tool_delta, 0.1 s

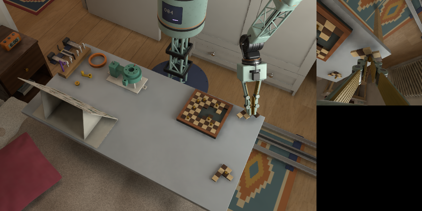R 453 1281 843, 9 80 -59, 99 0 15, 11. Camera 1350, -1 83 56, 100 1 0

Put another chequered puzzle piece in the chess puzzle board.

R488481476497500496489
